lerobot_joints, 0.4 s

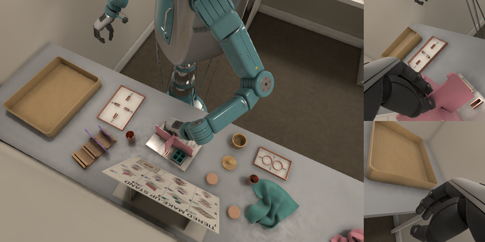R joints 50 50 -92 123 10 -73 88, 371 -180 154, 0 0 -100, 100 0 0, 20, tips 15 30 124, 24 64 125, 7 64 125. L joints -36 32 39 110 82 -80 -74, 207 427 156, 1 -3 -100, -60 80 -2, 0, tips 15 -40 124, 23 -53 125, 6 -54 125. Torso joints 471. Base. Camera 345 762 1009, -20 -40 -90, -94 33 6
{"right_j1.pos": 49.7, "right_j2.pos": 50.2, "right_j3.pos": -91.7, "right_j4.pos": 123.4, "right_j5.pos": 9.8, "right_j6.pos": -73.0, "right_j7.pos": 88.4, "right_grip.pos": 20, "right_thumb_x.pos": 15.2, "right_thumb_y.pos": 29.6, "right_thumb_z.pos": 124.1, "right_index_x.pos": 23.8, "right_index_y.pos": 64.4, "right_index_z.pos": 125.3, "right_middle_x.pos": 6.8, "right_middle_y.pos": 64.0, "right_middle_z.pos": 125.0, "left_j1.pos": -36.4, "left_j2.pos": 32.1, "left_j3.pos": 38.6, "left_j4.pos": 109.8, "left_j5.pos": 82.4, "left_j6.pos": -79.7, "left_j7.pos": -74.4, "left_grip.pos": 0, "left_thumb_x.pos": 15.0, "left_thumb_y.pos": -39.5, "left_thumb_z.pos": 124.1, "left_index_x.pos": 23.2, "left_index_y.pos": -53.4, "left_index_z.pos": 125.3, "left_middle_x.pos": 6.5, "left_middle_y.pos": -54.0, "left_middle_z.pos": 124.5, "t1.pos": 470.9, "forward.pos": 0.0, "left.pos": 0.0, "turn_left.pos": 0.0}

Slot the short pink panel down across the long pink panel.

{"right_j1.pos": 49.8, "right_j2.pos": 50.2, "right_j3.pos": -91.7, "right_j4.pos": 123.4, "right_j5.pos": 9.8, "right_j6.pos": -73.0, "right_j7.pos": 88.4, "right_grip.pos": 21, "right_thumb_x.pos": 15.3, "right_thumb_y.pos": 29.4, "right_thumb_z.pos": 124.2, "right_index_x.pos": 23.8, "right_index_y.pos": 64.5, "right_index_z.pos": 125.3, "right_middle_x.pos": 6.8, "right_middle_y.pos": 64.7, "right_middle_z.pos": 125.0, "left_j1.pos": -35.0, "left_j2.pos": 31.2, "left_j3.pos": 35.9, "left_j4.pos": 106.2, "left_j5.pos": 80.9, "left_j6.pos": -77.8, "left_j7.pos": -77.4, "left_grip.pos": 0, "left_thumb_x.pos": 16.4, "left_thumb_y.pos": -51.8, "left_thumb_z.pos": 120.0, "left_index_x.pos": 22.4, "left_index_y.pos": -47.5, "left_index_z.pos": 123.7, "left_middle_x.pos": 5.7, "left_middle_y.pos": -49.1, "left_middle_z.pos": 122.4, "t1.pos": 470.8, "forward.pos": 0.0, "left.pos": 0.0, "turn_left.pos": 0.0}
